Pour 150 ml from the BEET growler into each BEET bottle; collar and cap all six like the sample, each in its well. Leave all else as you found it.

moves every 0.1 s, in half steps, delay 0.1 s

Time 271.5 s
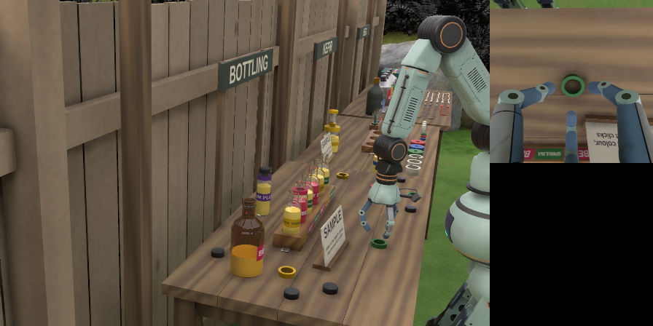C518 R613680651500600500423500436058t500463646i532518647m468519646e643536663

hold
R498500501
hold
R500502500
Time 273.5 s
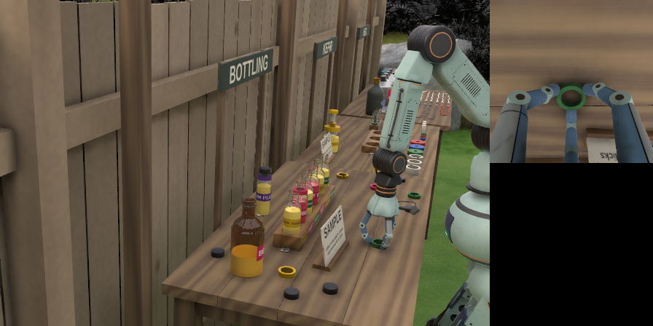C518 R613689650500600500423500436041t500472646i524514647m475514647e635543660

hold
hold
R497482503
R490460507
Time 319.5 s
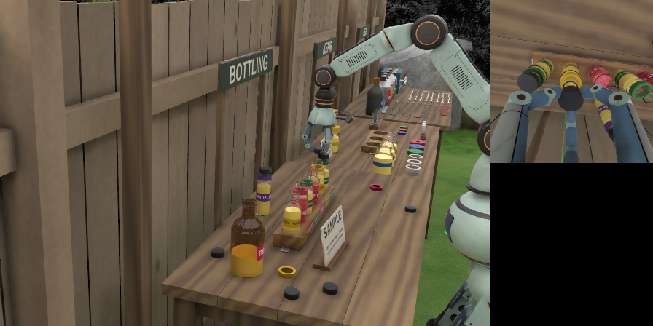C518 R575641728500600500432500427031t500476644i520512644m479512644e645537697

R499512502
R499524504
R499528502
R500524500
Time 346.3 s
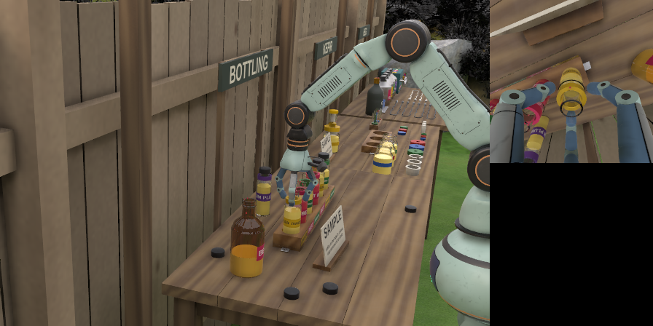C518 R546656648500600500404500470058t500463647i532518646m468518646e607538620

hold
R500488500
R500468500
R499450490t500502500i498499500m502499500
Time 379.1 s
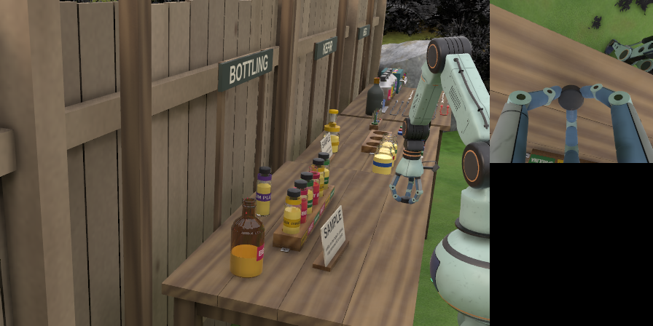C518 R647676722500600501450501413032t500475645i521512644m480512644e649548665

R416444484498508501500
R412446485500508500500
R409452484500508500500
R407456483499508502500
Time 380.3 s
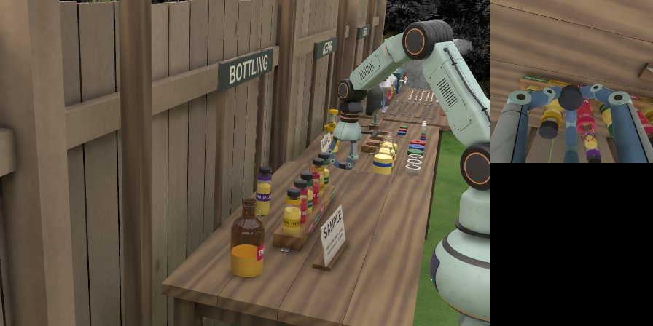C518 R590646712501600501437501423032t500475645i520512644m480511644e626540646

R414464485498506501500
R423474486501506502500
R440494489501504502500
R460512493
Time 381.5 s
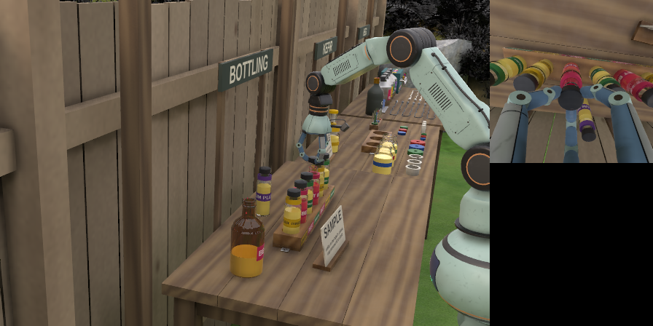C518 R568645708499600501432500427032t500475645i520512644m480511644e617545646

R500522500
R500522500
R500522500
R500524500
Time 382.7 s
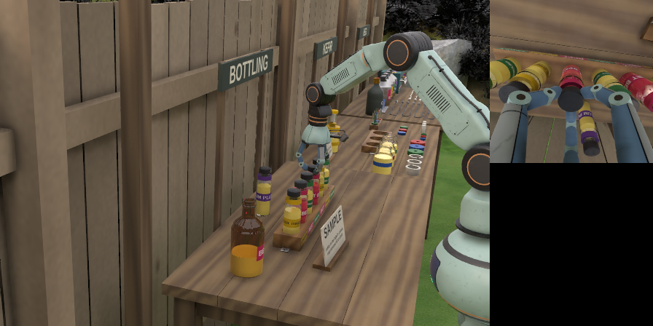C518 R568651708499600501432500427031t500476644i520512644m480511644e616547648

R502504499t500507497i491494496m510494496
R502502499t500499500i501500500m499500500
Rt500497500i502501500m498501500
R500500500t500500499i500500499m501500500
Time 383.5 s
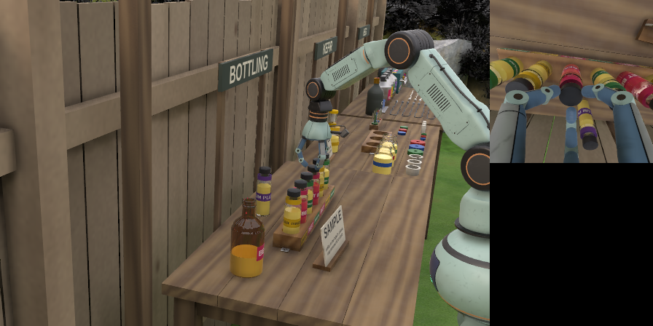C518 R568642707499600501432500427053t500464646i529517645m470517646e618544645

R500424500t500494501m493504501
R500450500
R501476502t500499500
R501492502
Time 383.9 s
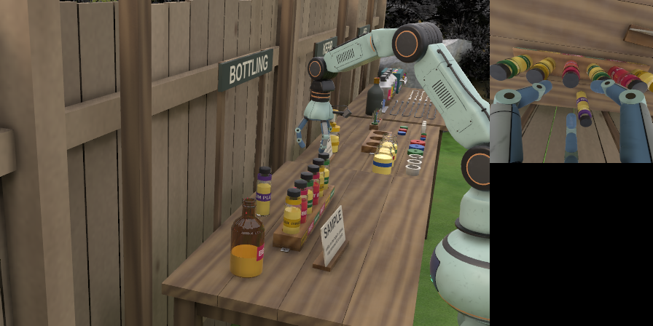C518 R568630707499600501432500427069t500458647i536521646m463521647e620540643

hold
hold
hold
hold
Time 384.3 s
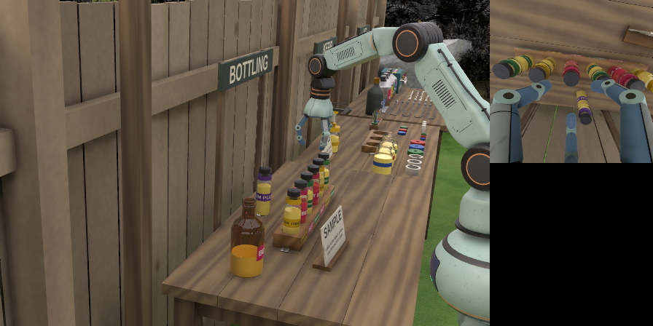C518 R568630708499600501432500427069t500457646i536521646m463521647e620541643

hold
hold
hold
hold
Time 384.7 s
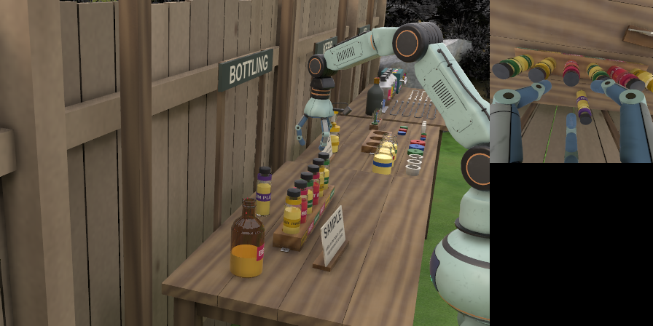C518 R568630708499600501432500427069t500457646i536521646m463521647e620541643

hold
hold
hold
hold
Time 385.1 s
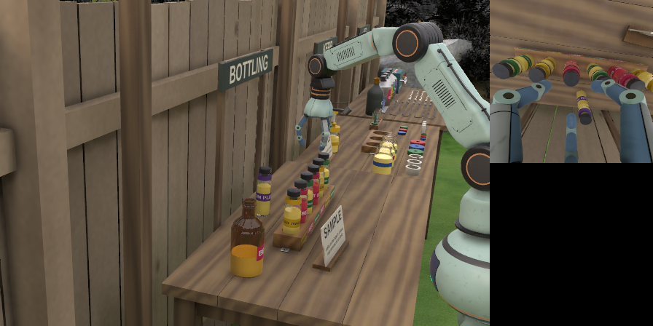C518 R568630708499600501432500427069t500457646i536521646m463521647e620541643

hold
hold
hold
hold
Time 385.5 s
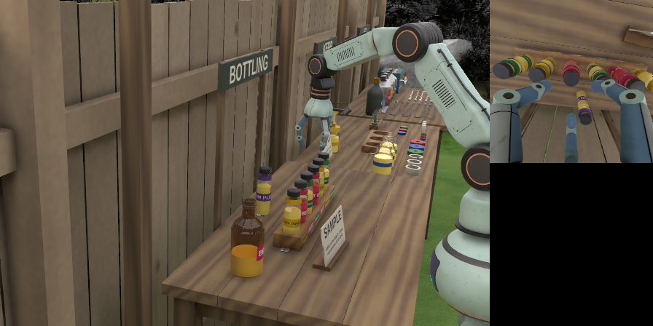C518 R568630708499600501432500427069t500457646i536521646m463521647e620541643

done
